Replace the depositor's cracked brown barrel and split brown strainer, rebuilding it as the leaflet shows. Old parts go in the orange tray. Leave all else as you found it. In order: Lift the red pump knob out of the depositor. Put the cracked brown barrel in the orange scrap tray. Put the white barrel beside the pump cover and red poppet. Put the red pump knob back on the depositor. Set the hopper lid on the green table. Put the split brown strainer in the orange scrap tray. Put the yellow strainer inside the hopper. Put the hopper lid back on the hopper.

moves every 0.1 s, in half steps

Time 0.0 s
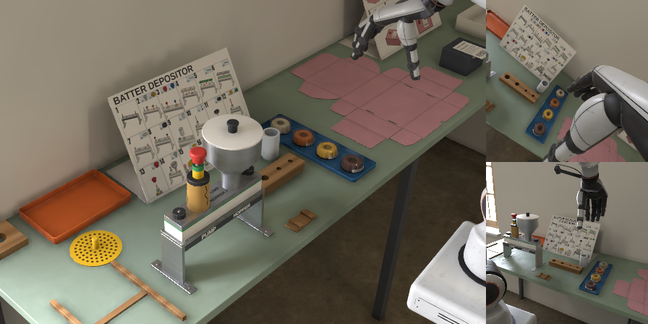C537 R594722654500600499421501561136t521485675i530648677m506649678r482650673l460647646e657661540

hold
B501503500
B505510500
B510521500
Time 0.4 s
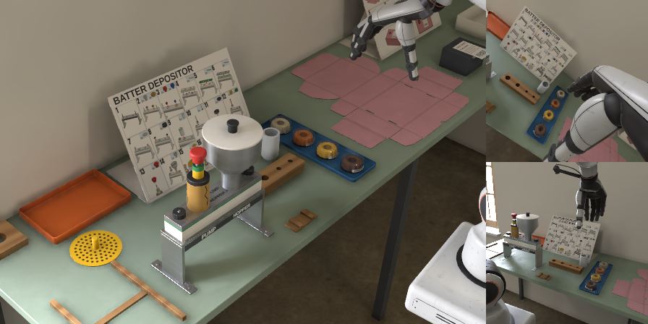C537 R592721653500600499421500561136t521484675i530648677m506649678r482650673l460647646e656661539

B515531500
B519540500
B522547500
B524552500
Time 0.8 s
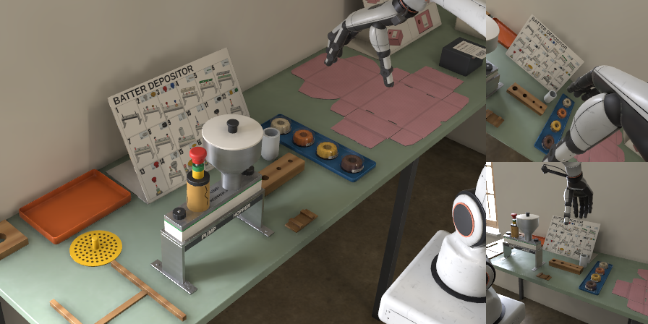C537 R574722644500600499421500561136t521484675i530648677m506649678r482650673l460647646e639661531

B527557500
B528559500
B528560500
B527558500
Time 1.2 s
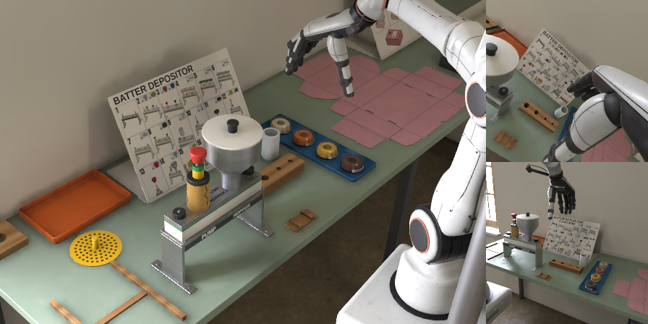C537 R548722631500600499421501561136t521484675i530648677m506649678r482650673l460647646e614661518

B526555500
B524550500
B520544500
B516536500
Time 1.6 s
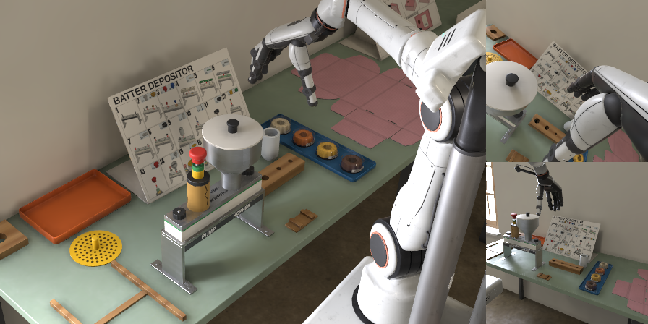C537 R529722621501600500421501561136t521484675i530648677m506649678r482650673l460647646e593661507

B513527500
B508516500
B503507500
hold
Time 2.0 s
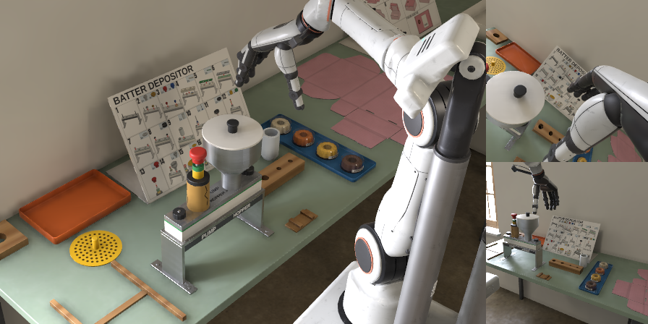C537 R521722617501600500421501561136t521484675i530648677m506649678r482650673l460647646e585661503

hold
hold
hold
R489498488500498500500t500502501i500498501m500497500r500497500l500498501
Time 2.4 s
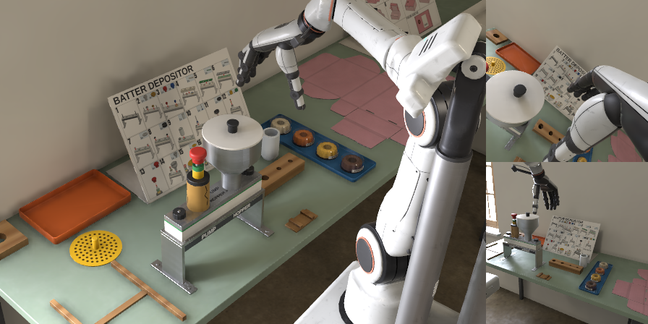C537 R522722617500600499421501561136t521485675i530648677m506649678r482650673l460647646e585661503

R474496475500494500500t500508501i500492501m500492500r500492500l500494503
R458492457500488500500t500511501i500488501m500488500r500488500l500492504
R445492444500486500500t500514501i500491500m500488500r500488500
R438492435502484501500t500512500i500496498m500488500r500488500
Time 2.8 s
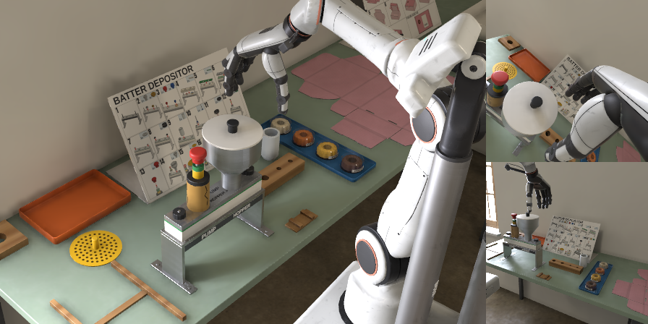C537 R511720607501600500416501554115t521499677i530635679m506636678r482636673l460639650e587661501

R433492431502482501500t500512500i500494499m500488500r500488500l501496502
R433498428499482502500t500511500i500490500m500488500r500488500
R436504428499482502500t500512500i500489500m500488500r500488500l500495502
R436508428499482502500t500511500i500489500m500488500r500488500l500492503
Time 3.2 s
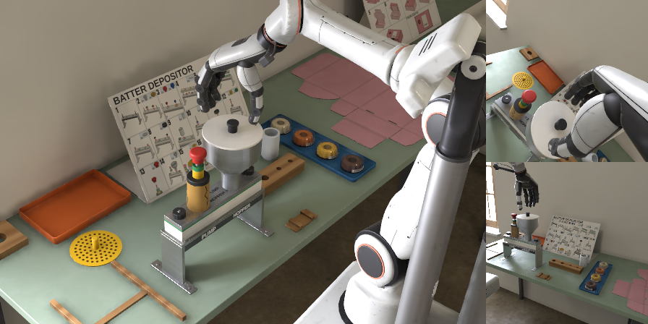C537 R497721591501600501409501542087t521513677i530624678m506620678r482620673l461634652e592662500

R436510428497482503500t500510500i500490500m500488500r500488500l500492503
R440514432497484503500t500509500i500489500m500488500r500488500l500490502
R446514437497486503500t500509500i500489500m500489500r500490500l500488501
R459510450499488502500t500509500i500488500m500495500r500495500l500487500
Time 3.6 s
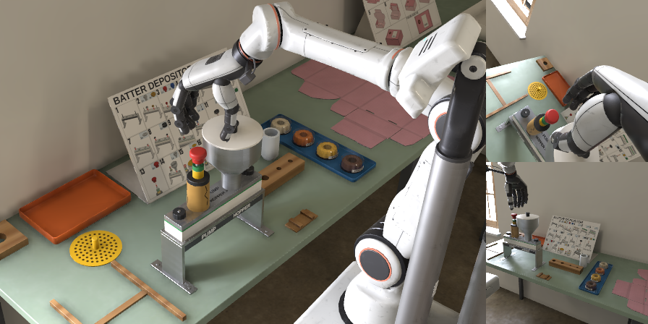C537 R485723576501600501405501531061t521525677i530610678m506605678r482606673l461619655e595662502

R472506468499492502500t500500499i500498500r500497500l500488500
R488502487499496504500t501513498i500492499m500495499l500490500
Rt500501500i500497500m500498500l500498500
R502500501499500502500t500502501l500497500
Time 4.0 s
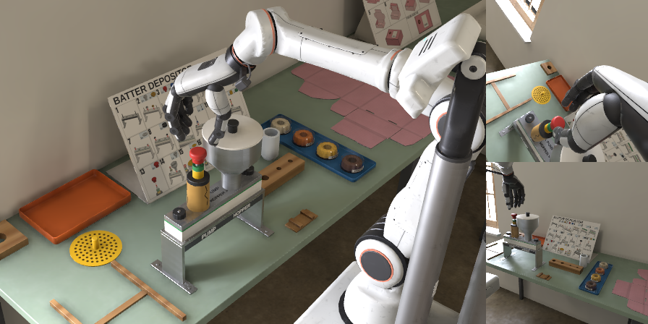C537 R482724574500600501404500529049t522532676i530602678m506602678r482604673l461609655e596662503

Rt500508499i500494499m500498500
Rt500499500i500501500m500501500
Ri500502500
hold
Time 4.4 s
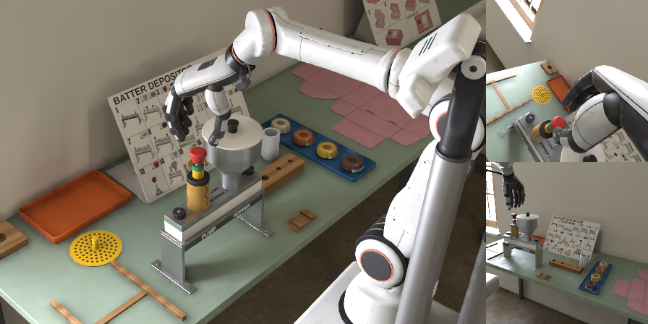C537 R482724574500600500404500529050t522531676i530603678m506603678r482604673l461607655e596662503

R502498501i500501500
R504498501
hold
hold
hold
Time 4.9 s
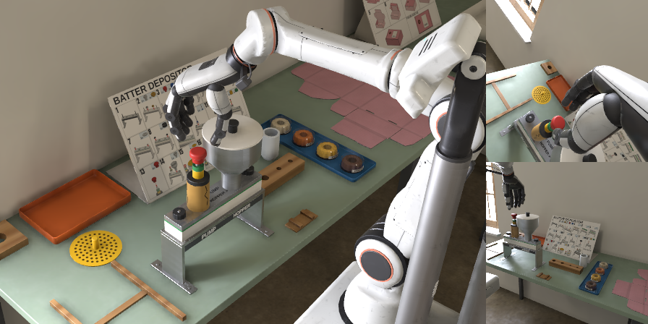C537 R482724574500600500404500529052t522530676i530603678m506603678r482604673l461607655e596662503

R500512506
R498526511
R499544513
R499550510t500502500i500497500m500497500r500497500l500497500
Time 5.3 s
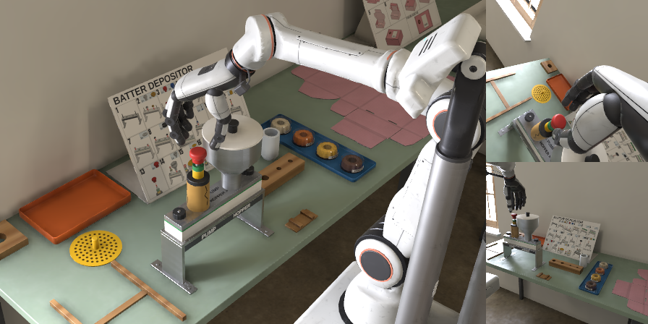C537 R482729575500600500404500529052t522530676i530603678m506603678r482604673l461607655e595662504

R500544506t500508500i500492500m500492500r500491500l500492500
R502530501t500511500i500488500m500488500r500488500l500488500
R503516500t500510500i500488500m500488500r500488500l500488500
Rt500509500i500495500m500495500r500495500l500495500
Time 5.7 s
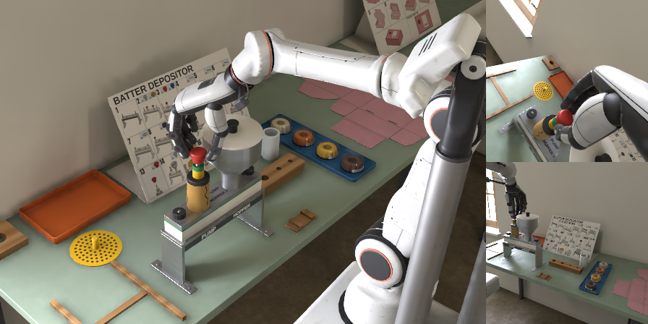C537 R482737576500600500404500529031t522540676i530592678m506592678r482592673l460595655e594661505

Rt500498500m500499500r500495500l500495500
Rt500509497i500495498m500498498r500496500l500496500
Rt501520493i500488496m500493497
Rt503530490i499485495m500492497
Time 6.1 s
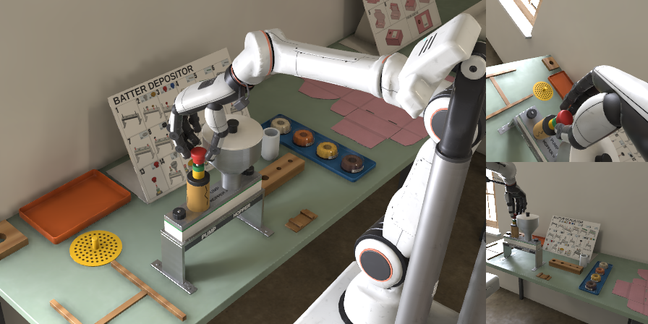C537 R482737576500600500404500529028t522541676i530590678m506592678r482587673l460590655e594662504

Rt502524492i499487496
Rt501517495i499489497r500499500l501499500
hold
hold
R503480500
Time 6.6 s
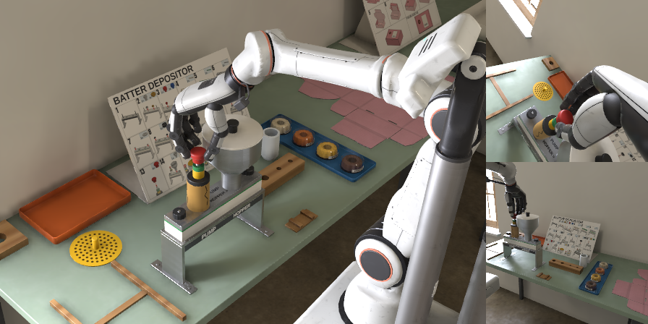C537 R482737576500600500404500529027t522543675i530590678m505592678r482585673l461588655e594662504

R501458498
R500438500t501519495i500488497
R502428501t501517496i500489497
R502424501t502520494i499487496
